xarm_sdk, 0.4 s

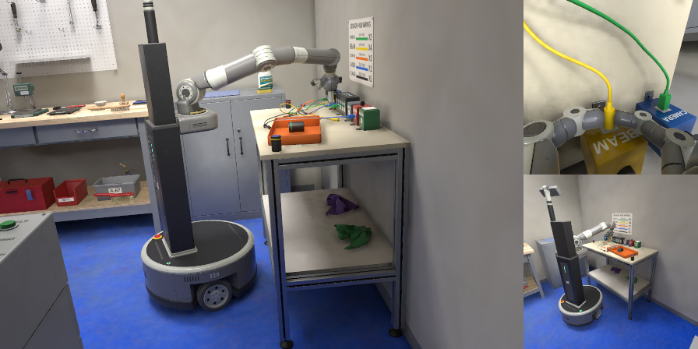R 822 5 902, 19 43 -89, 29 84 46, 11, tips 0 -20 157, 30 126 155, 0 14 160, -30 126 156. Base. Camera -405 -2129 1274, 33 89 -30, 93 -37 -8
arm.set_servo_cartesian([821.7, 4.8, 901.6, 152.4, 1.9, 160.0])
arm.set_gripper_position(62)
arm.move_thumb(0.0, -20.1, 157.4)
arm.move_index(30.3, 126.1, 155.0)
arm.move_middle(0.0, 14.3, 160.3)
arm.move_ring(-30.3, 126.0, 155.8)
base.move(0.0, 0.0, 0.0)

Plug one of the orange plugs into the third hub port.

arm.set_servo_cartesian([810.1, -8.1, 931.8, 152.4, 1.9, 160.1])
arm.set_gripper_position(143)
arm.move_thumb(0.0, -25.6, 157.9)
arm.move_index(30.3, 125.1, 156.0)
arm.move_middle(0.0, 23.3, 159.8)
arm.move_ring(-30.3, 125.0, 156.8)
base.move(-0.1, 0.0, 0.0)
